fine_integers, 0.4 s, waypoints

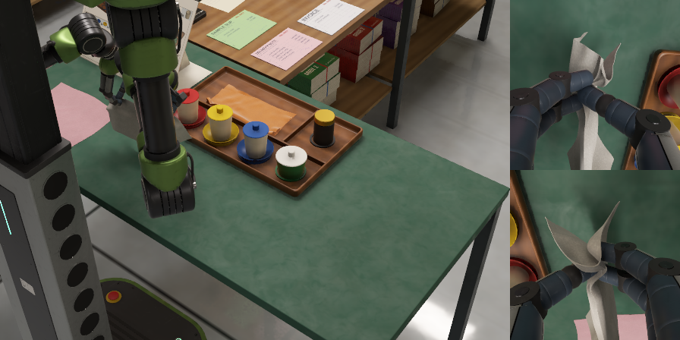R 287 -36 947, -1 0 -100, -100 3 1, 0, tips 0 -4 140, 12 5 143, -12 7 144. L 296 130 947, -1 0 -100, 100 -3 -1, 0, tips 0 -6 140, 12 -10 146, -12 -16 143. Base. Camera -773 -1144 2168, 58 45 -67, 61 -79 -1
28701,-3619,94738,21790,-22557,-116,0,0,-397,14011,1151,547,14328,-1152,746,14366,29623,12973,94651,-22555,-21834,115,0,0,-618,13977,1151,-1015,14562,-1151,-1648,14319,0,0,0

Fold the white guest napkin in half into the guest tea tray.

32127,-6032,98794,21784,-22560,-50,0,0,1452,12874,1151,-1090,13497,-1152,-1120,13425,33101,10591,98733,-22539,-21831,129,0,0,-2529,12564,1152,1440,13311,-1152,-443,13805,2,12,1
